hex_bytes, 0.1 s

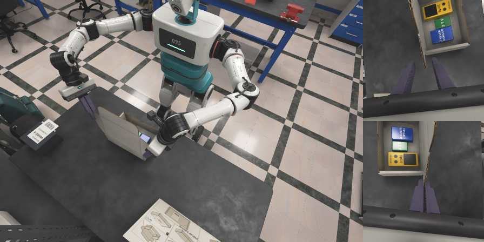R -364 690 432, 22 90 -37, -62 -17 -77, 3. L -92 688 269, -40 91 5, 49 17 85, 43. Base. Camera 847, 5 85 52, 100 -6 0

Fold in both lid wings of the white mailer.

800800800800800800FF5800800800800800800F9C800800800
